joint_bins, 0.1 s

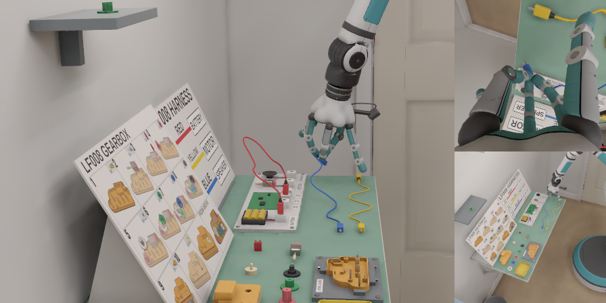R joints 22 50 106 -41 12 -16, 562 -245 69, 18 -23 -96, 83 55 2, 4, tips 0 -8 143, 99 -32 140, 8 7 145, -8 7 145, -99 -32 141. Torso joints 778. Camera 1033 1455 521, -14 -96 -24, -99 15 -4

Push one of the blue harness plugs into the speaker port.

132 127 132 135 113 137 0 128 128 128 128 128 128 128 128 128 128 128 128 128 128 128 128
